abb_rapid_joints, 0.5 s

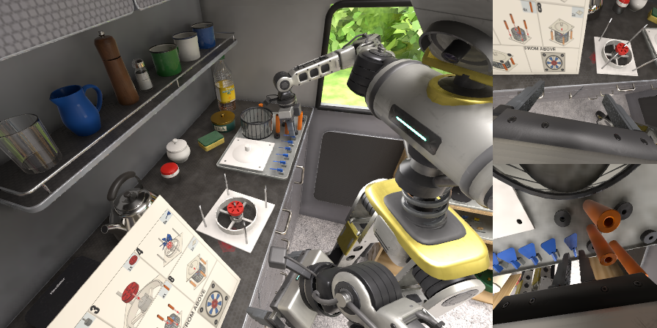R joints 101 124 -120 116 80 -85 25, 137 -496 904, -18 11 -98, -51 -86 0, 16. L joints 80 62 -96 135 53 -49 37, 390 106 1002, 43 -47 -77, -74 -67 0, 110. Torso joints 477. Base. Camera 441 306 1491, -10 -74 -66, -98 20 -8
T_ROB_R: MoveAbsJ [101.3,124.5,-120.2,116.1,79.9,-85.3,25.4], vmax, fine, tool0;
T_ROB_R: g_MoveTo 15.6;
T_ROB_L: MoveAbsJ [79.9,61.6,-95.8,135.5,53.1,-49.1,37.2], vmax, fine, tool0;
T_ROB_L: g_MoveTo 110.0;
Set_torso [477.0];
Set_base [0.0,0.0,0.0];

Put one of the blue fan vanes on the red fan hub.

T_ROB_R: MoveAbsJ [101.0,124.6,-122.1,116.0,79.0,-83.3,25.5], vmax, fine, tool0;
Set_base [0.1,0.1,0.0];
